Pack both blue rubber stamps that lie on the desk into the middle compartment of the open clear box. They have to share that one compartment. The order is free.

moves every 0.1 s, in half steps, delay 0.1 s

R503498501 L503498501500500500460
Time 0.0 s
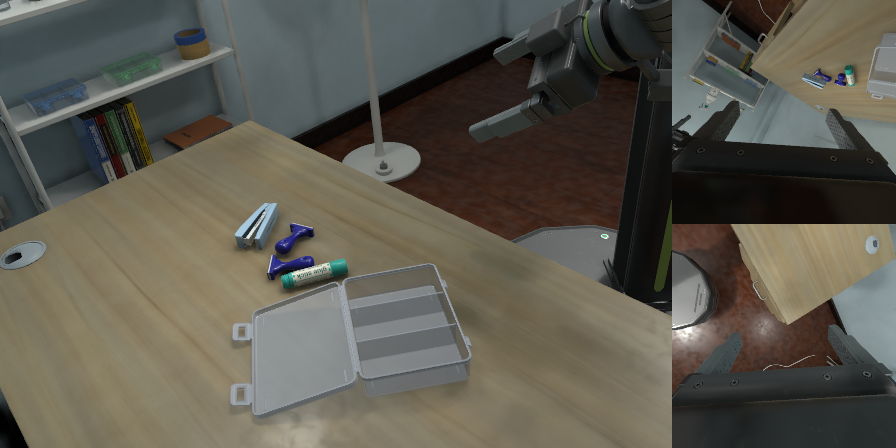C533 R464532534483594469406475476110e537515562 L532571414435553554460537416110e623495395

L503498501500500500460
L503498501500500500460
L503498501500500500460
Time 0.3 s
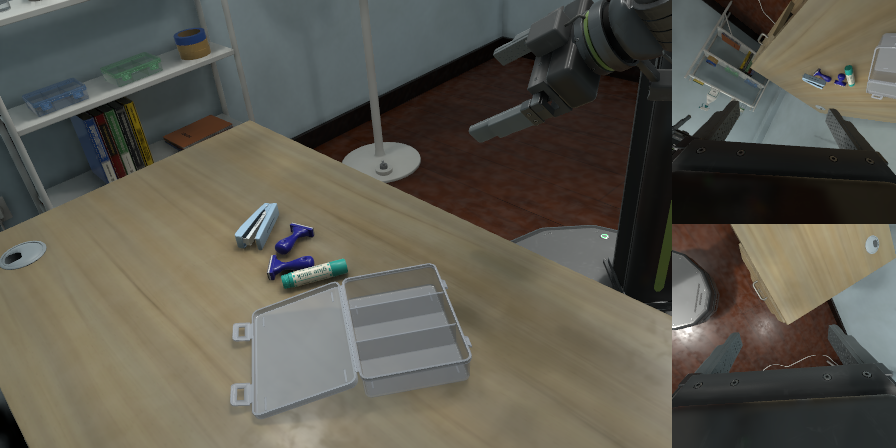C533 R464532534484594469406475476110e537515562 L532571414435553554460537416109e623495395

L503498503500500500460
L503498503500500500460
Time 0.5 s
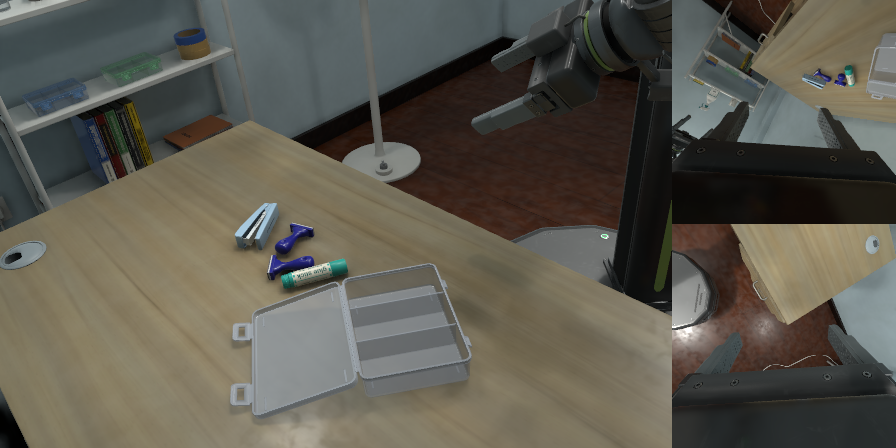C533 R464532534484594469406475476110e537515562 L532571414435553554460537416080e623495395

L503498501500500500460
L503498501500500500471
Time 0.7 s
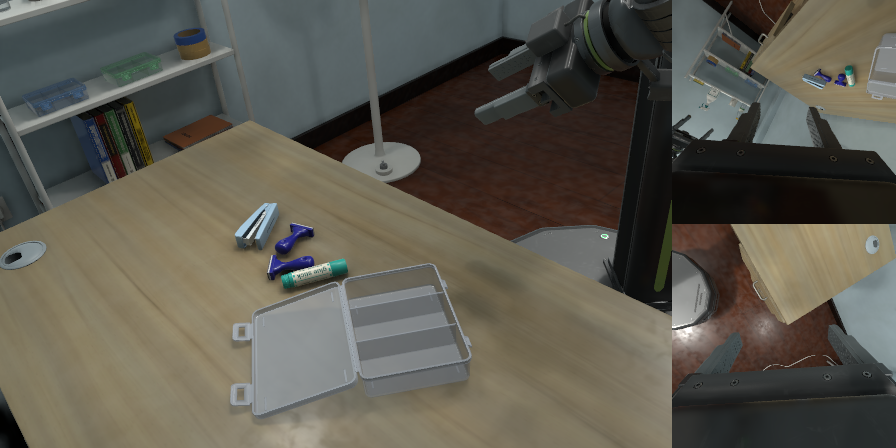C533 R464532534484594469406475476110e537515562 L532571414435553554460537416051e623495395

L501498502
hold
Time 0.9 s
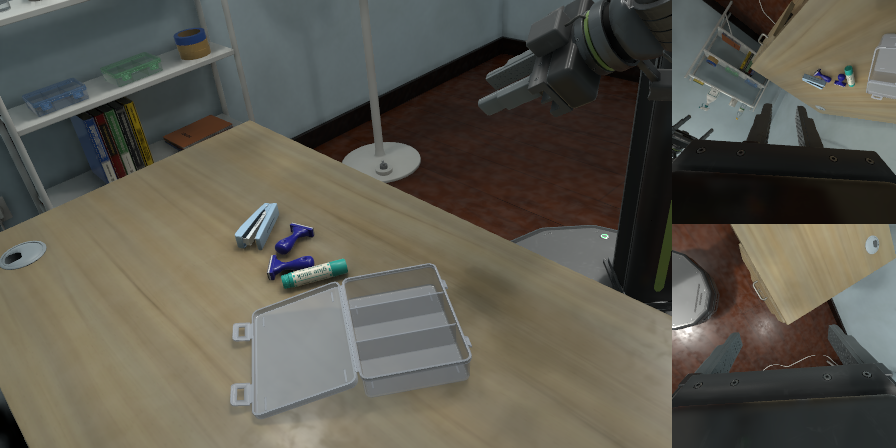C533 R464532534484594469406475476110e537515562 L532571414435553554460537416022e623495395

hold
hold
hold
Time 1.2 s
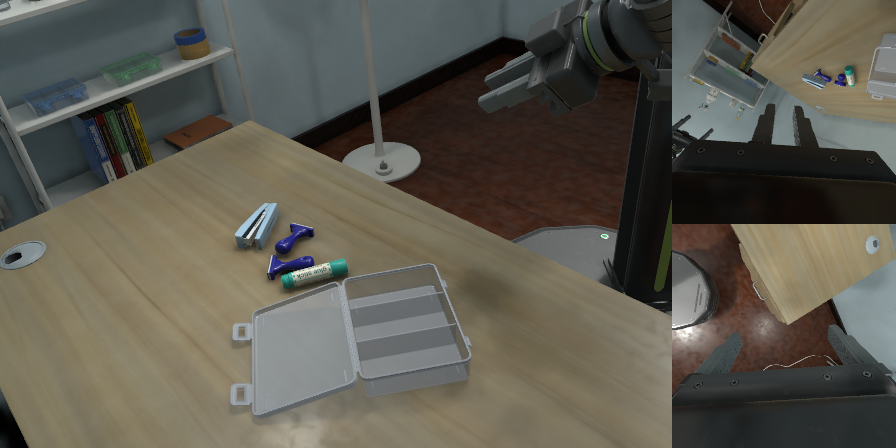C533 R464532534484594469406475476110e537515562 L532571414435553554460537416022e623495395

hold
L505496502
L506496504
hold
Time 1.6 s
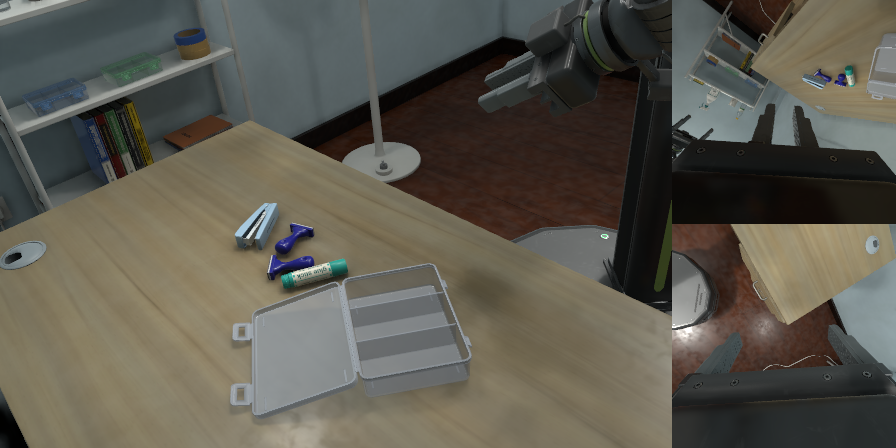C533 R464532534484594469406475476110e537515562 L532571414435553554460537416022e624495395

hold
hold
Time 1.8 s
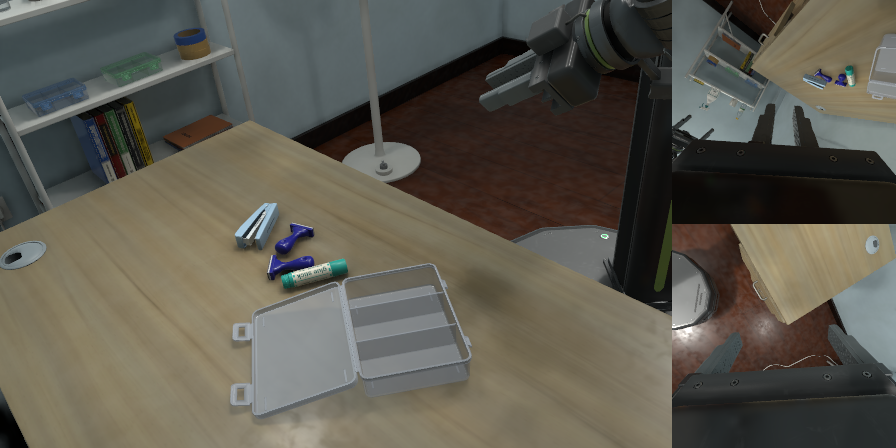C533 R464532534484594469406475476110e537515562 L532571414435553554460537416022e624495395

L498498501500498500500
L486496497503492501500
L469494490509480501500
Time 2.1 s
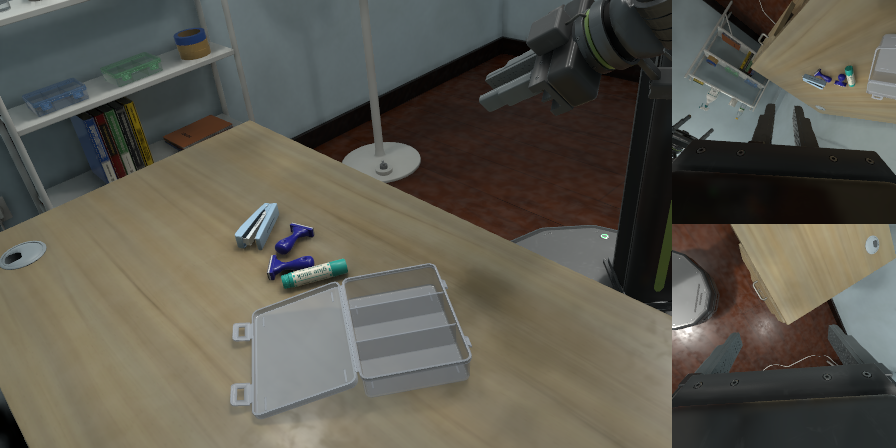C533 R464532534484594469406475476110e537515562 L532571414435553554461537416022e624495395

L447492483515466499500
L428488473523452498500
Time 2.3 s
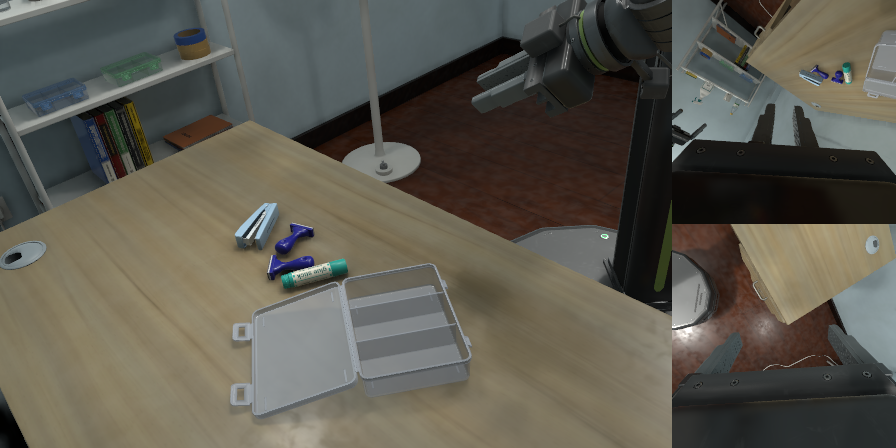C533 R464532534484594469406475476110e537515562 L529571413431551551467540414022e623496396

L415486465532442499500
L408488457540432498500
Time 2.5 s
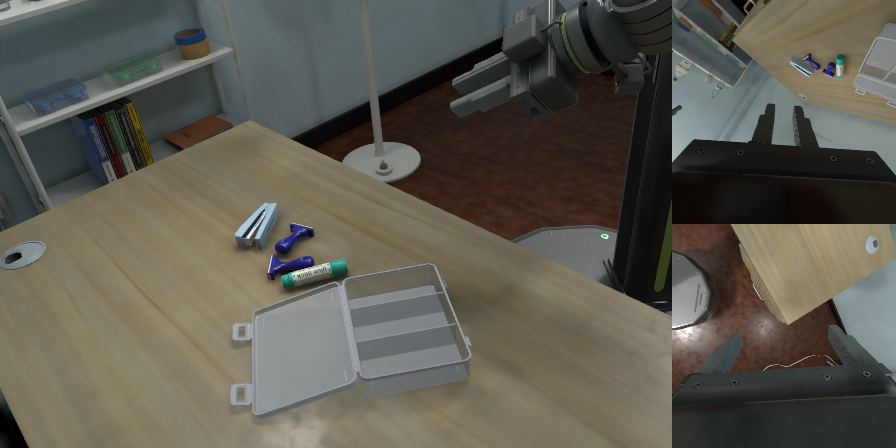C533 R464532534484594469406475476110e537515562 L521569410423548542483547414022e621499397

L408488451550424497500
R503498503 L411492447559418498500
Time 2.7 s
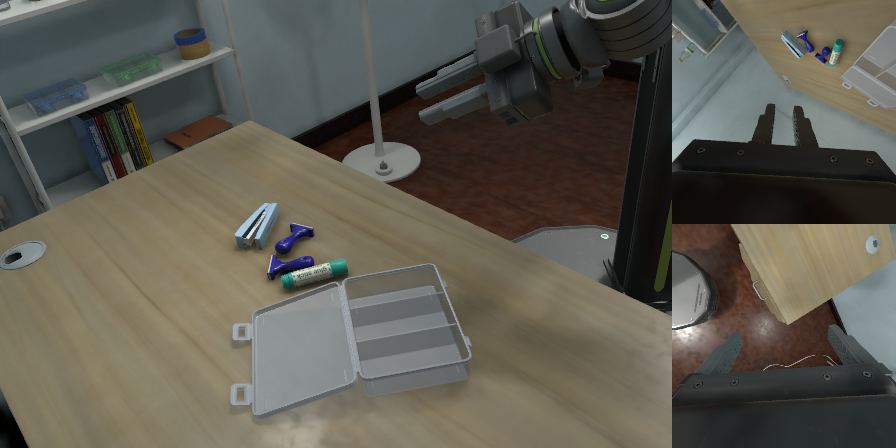C533 R464532534484594469406475476110e537515562 L510568405415544528504560420022e618504399

L418500451568416499500
L427510458576416498500
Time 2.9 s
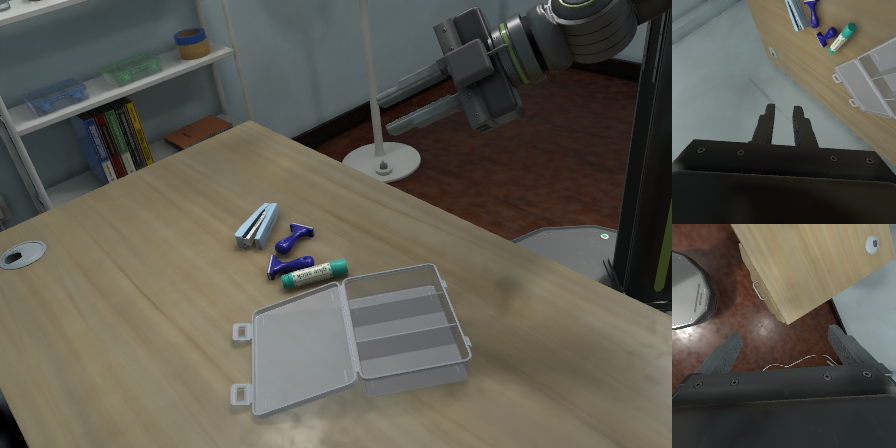C533 R464532534483594469406475476110e537515562 L500568399409540510527576440022e613509401

L438520471582416496500
L451528488583418493500
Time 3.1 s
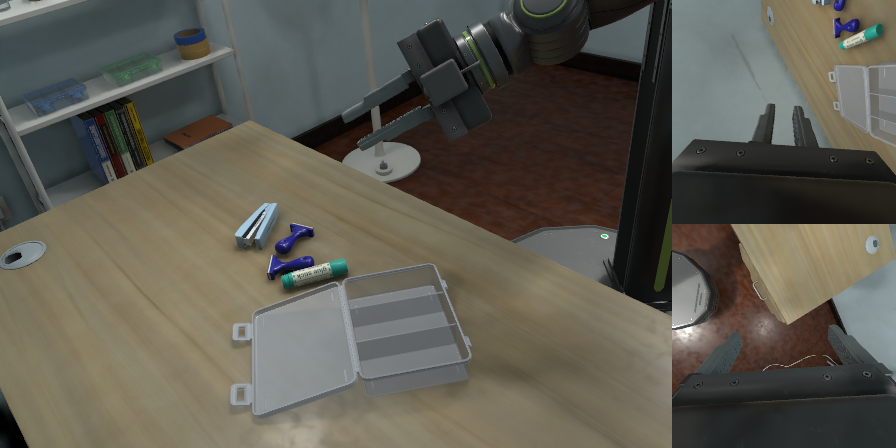C533 R464532534483594469406475476110e537515562 L491569395409541493541588476022e607515405

L460536508584424491500
L468538529581430490500
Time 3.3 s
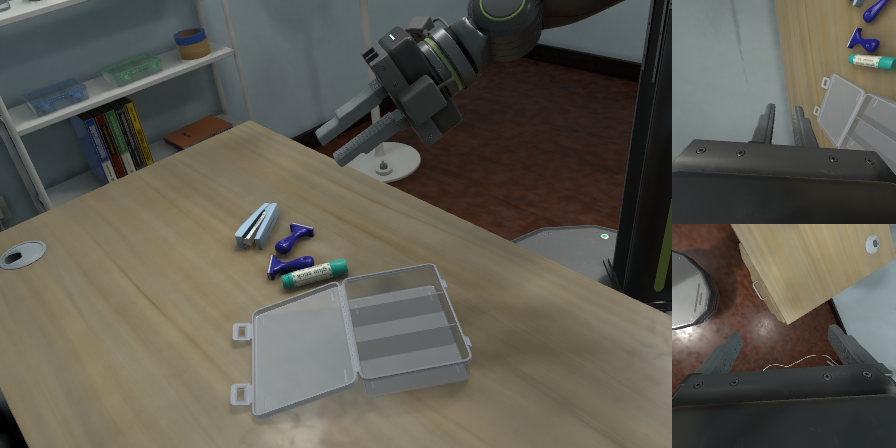C533 R464532534483594469406475476110e537515562 L485572393415548479545588518022e601520408

L474536546574436488500
L478532557567444486500
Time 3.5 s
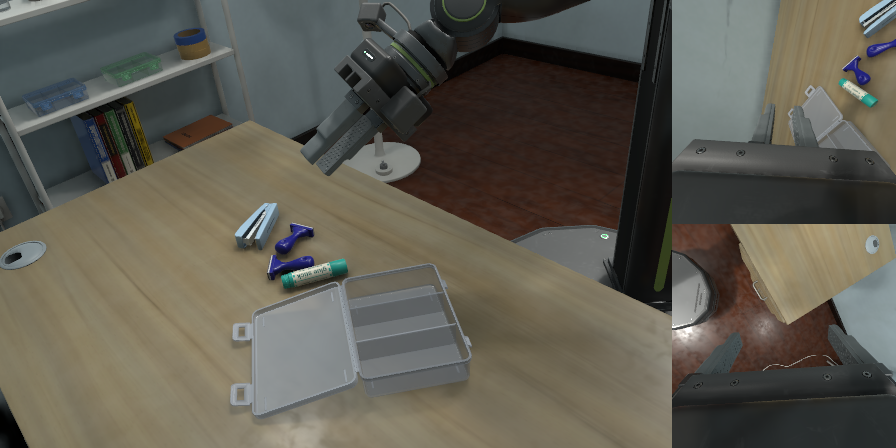C533 R464532534483594469406475476110e537515562 L480578397426561474535569563022e590526414

L483526564559452487500
L488518562550462486500
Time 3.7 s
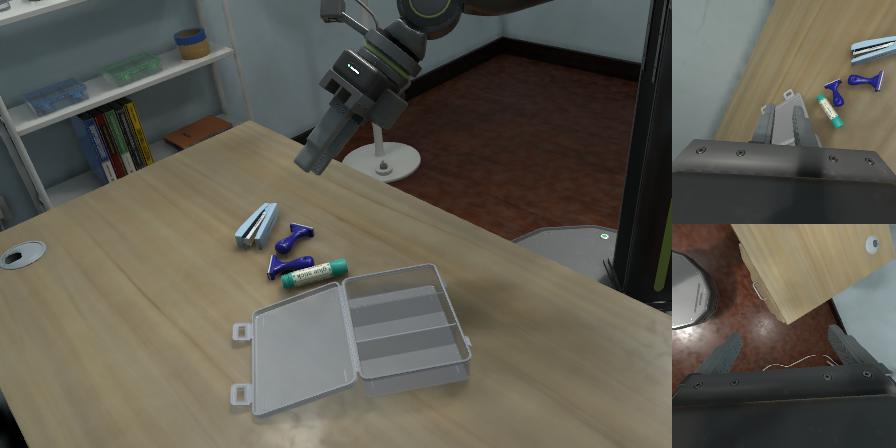C533 R464532534483594469406475476110e537515562 L478581401432569475526554580022e587527416

L493512556540470487500
L497506544528480490500
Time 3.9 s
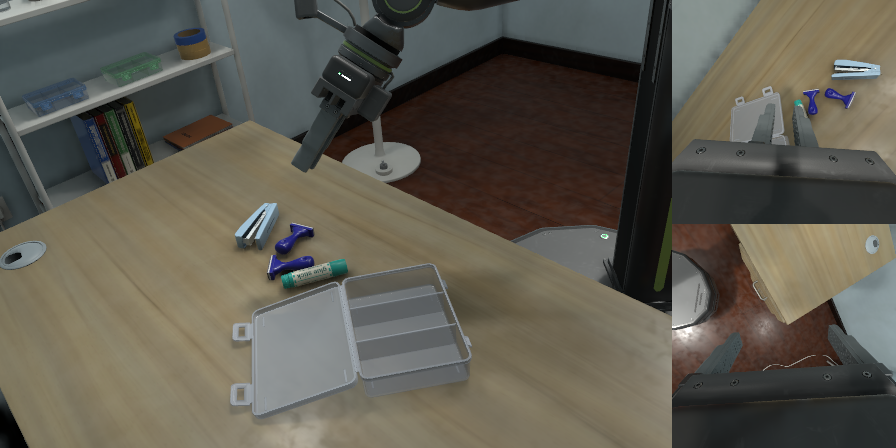C533 R464532534484594469406475476110e537515562 L477583408440577480514536592022e582529419

L500502528517488494500
L500500513508494497500
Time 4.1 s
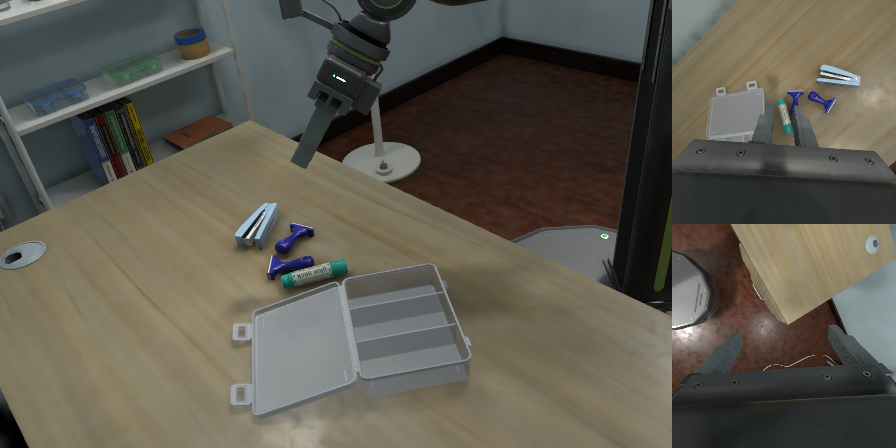C533 R464532534484594469406475476110e537515562 L476585413445582484508524597022e579530421

hold
hold
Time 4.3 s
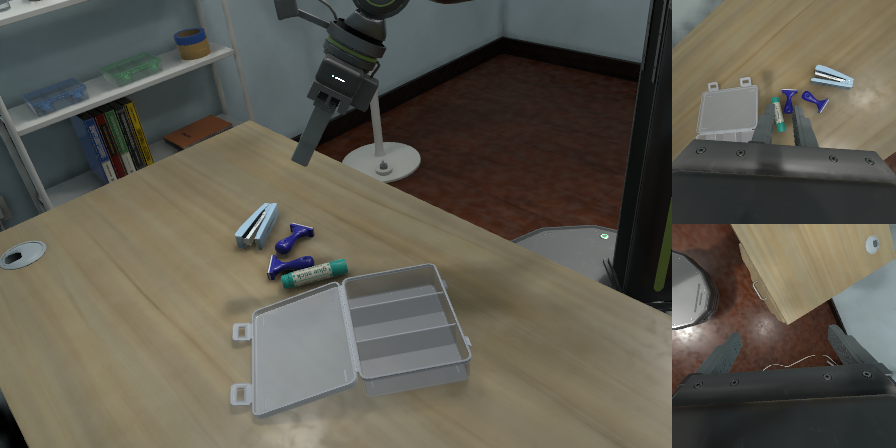C533 R464532534484594469406475476110e537515562 L476585415446583485505521598022e578530422

L503496501
hold
R503500503 L503498501
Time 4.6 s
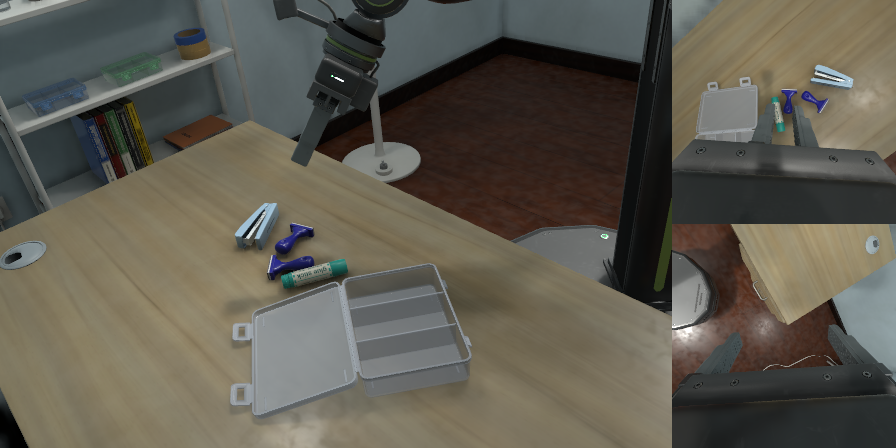C533 R464532534484594469406475476110e537515562 L476585415446583485505521598022e578530422

R503510503e496508501 L503508501e494510500
R503526501e496524501 L503524501e494526500
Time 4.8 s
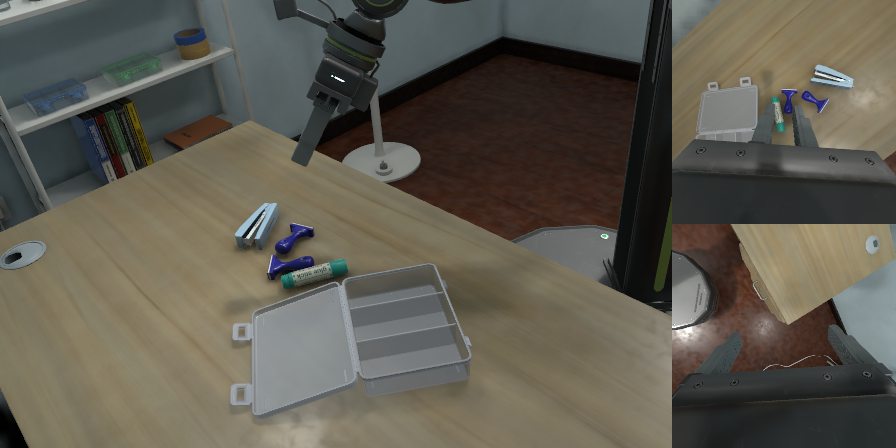C533 R464533534483594469406475476110e538516562 L476586415446583485505521598022e578531422

R503540501e496536501 L501540502e494540502
R503548501e498542501 L501548502e493544505
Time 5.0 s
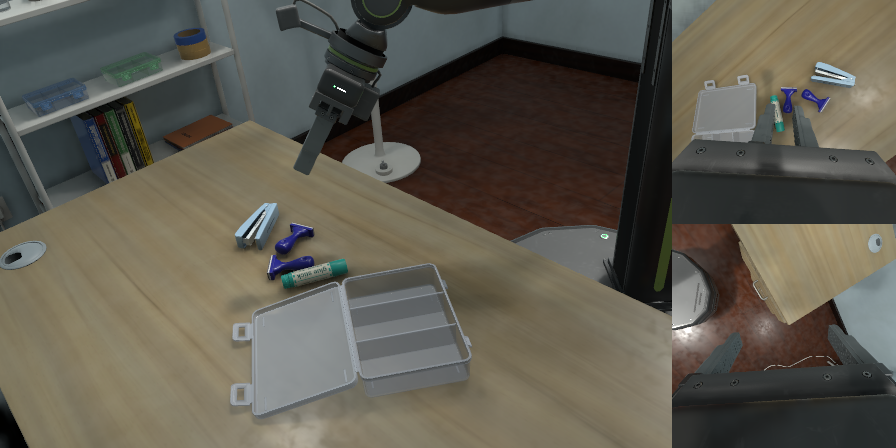C533 R464538534484594469406475476110e538520562 L476590415446583485505521598022e578535422

R503548501e499542503 L501546502e493544505
R503542501e498540501 L503542503e494542502
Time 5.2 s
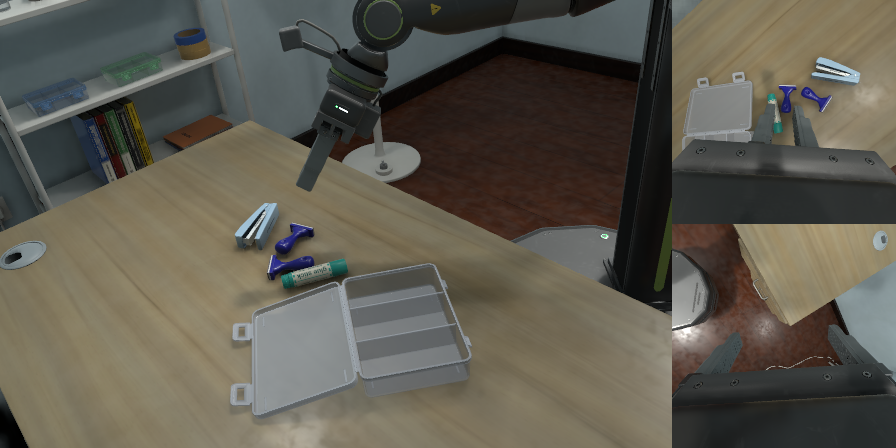C533 R464543534484594469406476476110e538525562 L476596415446583485505521598022e578540422

R503538503e496538501 L503538503e496540499
R503536503e494536502 L503536501e496540499
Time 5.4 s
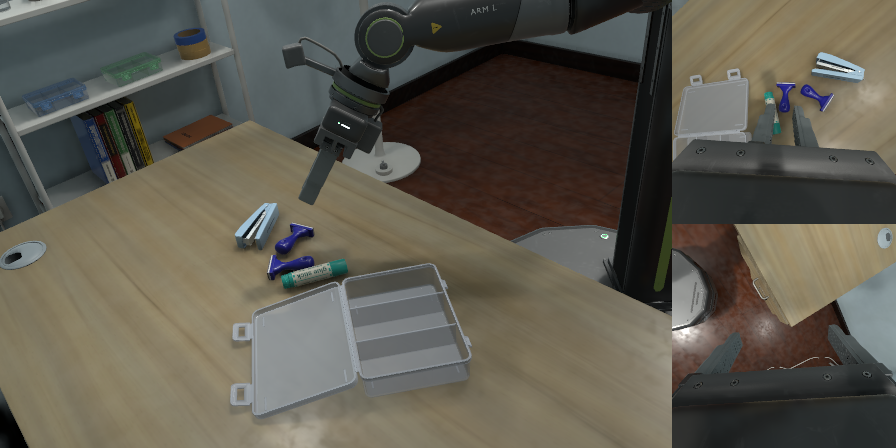C533 R464547534484594469406475476110e538528562 L476600415446583485505521598022e578542422

R503526503e492534503 L503526501e496536495
R503512501e492518503 L503510501e496522495
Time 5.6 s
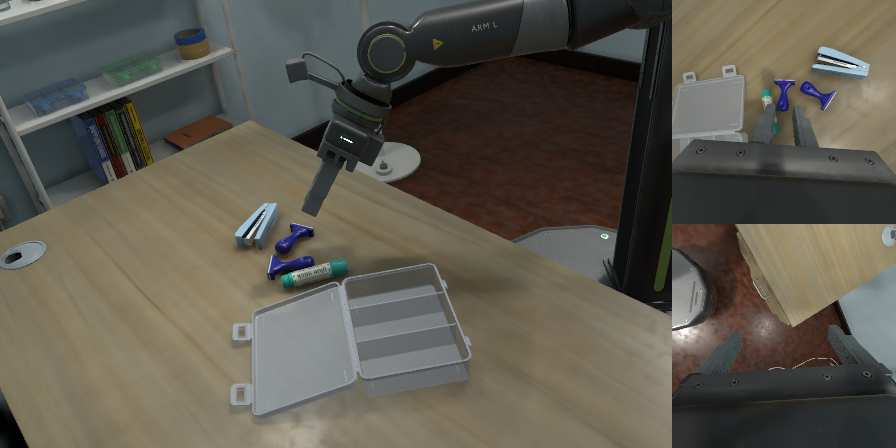C533 R464551534484594469406476476110e538532562 L476604415446583485505521598022e578547422

hold
hold
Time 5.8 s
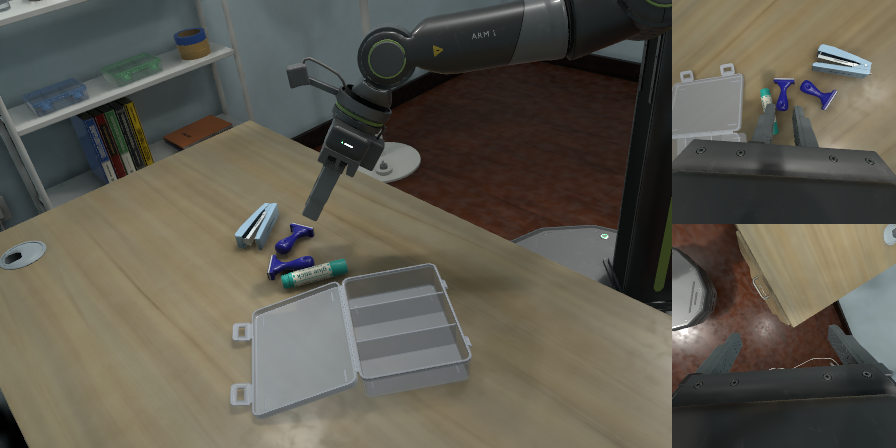C533 R464552534483594469406475476110e537535562 L476604415446583485505521598022e578550422

hold
hold
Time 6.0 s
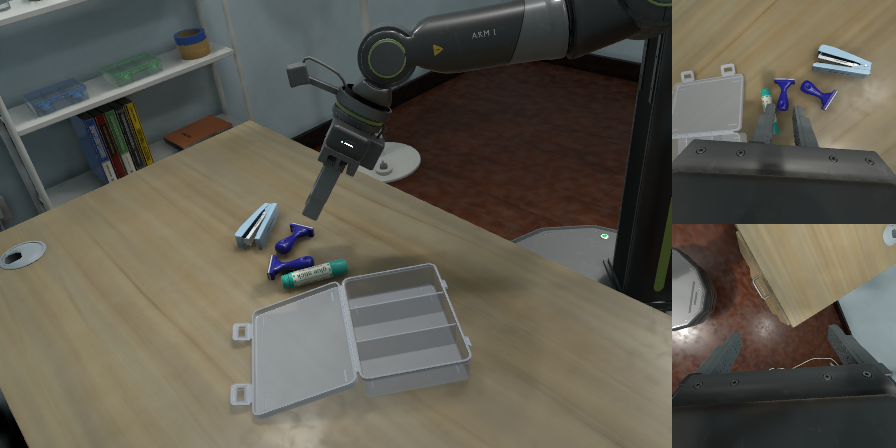C533 R464552534483594469406475476110e537535562 L476604415446583485505521598022e578550422

L496508501
L489518500
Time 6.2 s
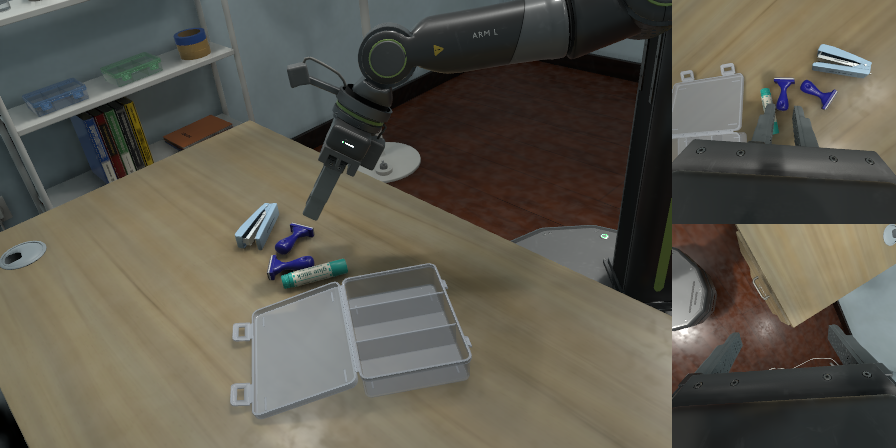C533 R464552534484594469406475476110e537535562 L476605415446583485505521598022e578550422

L479530495
L472542493
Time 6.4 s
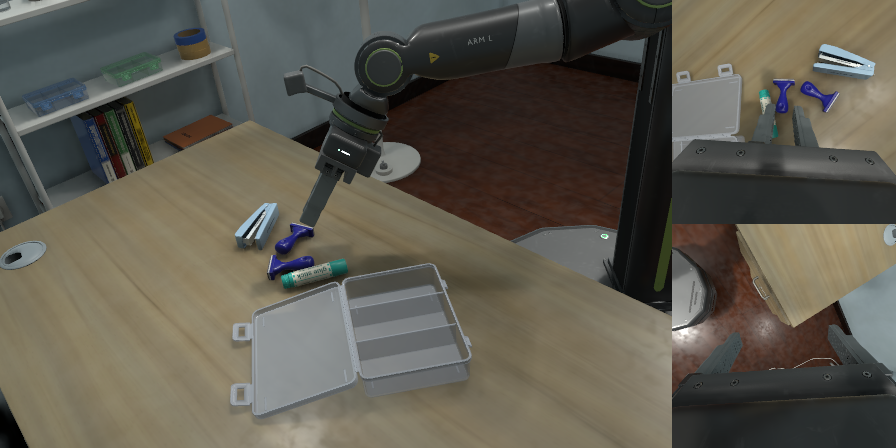C533 R464552534484594469406475476110e537535562 L474608414446583485505521598022e577550423

L468548495
L470546494
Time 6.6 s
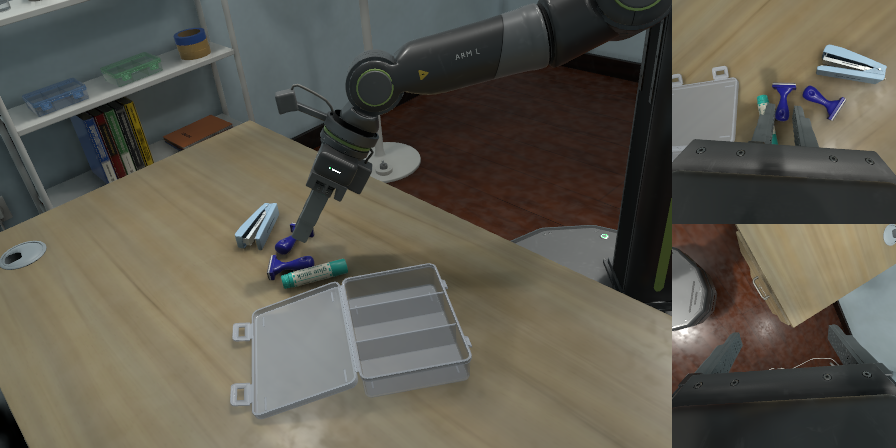C533 R464552534484594469406475476110e537535562 L470613413446583485505521598022e573550425

L476538494500500500500
R503498503 L484528497
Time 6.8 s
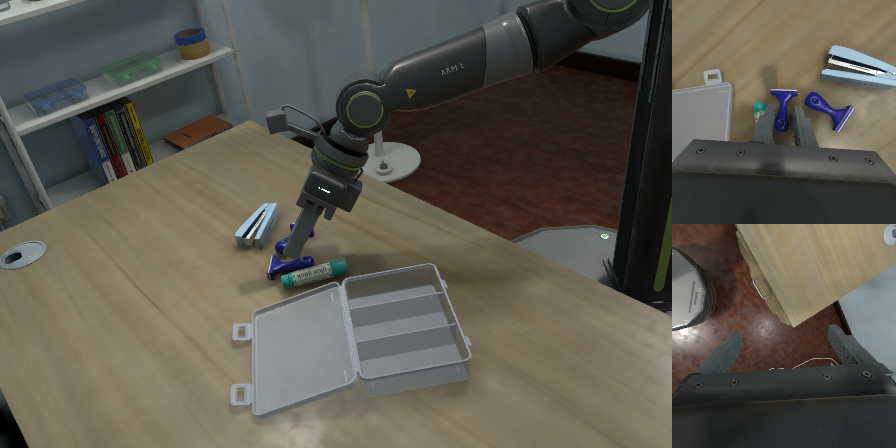C533 R464552534483594469406475476110e537535562 L467618412446583485505521598022e567551427

L491514499
L496506499
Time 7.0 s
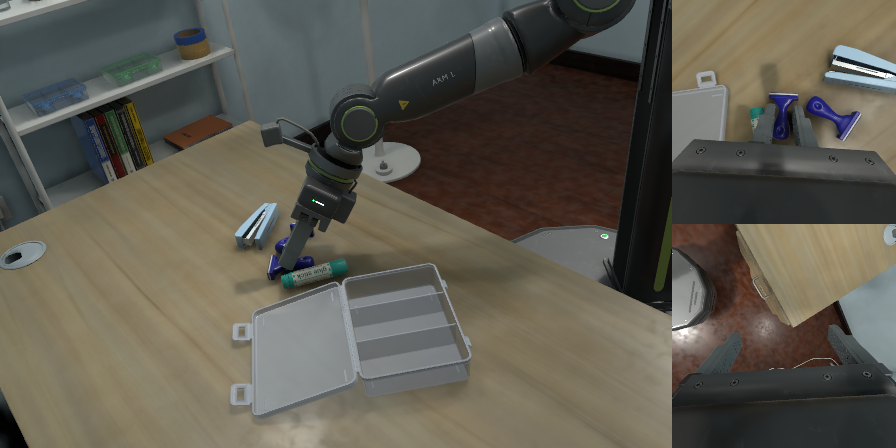C533 R464552534484594469406475476110e537535562 L465622412446583485505521598022e563550429

hold
hold
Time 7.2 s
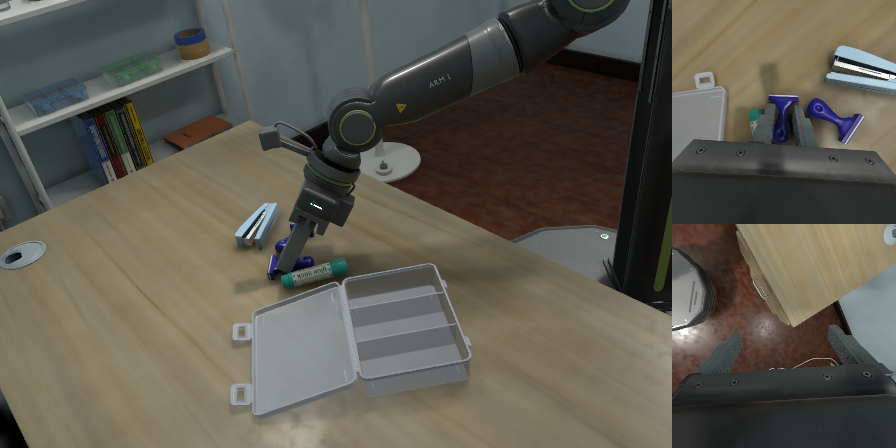C533 R464552534483594469406475476110e537535562 L464622412446583485505521598022e562550429

L503498501500500500497
R503498501
hold
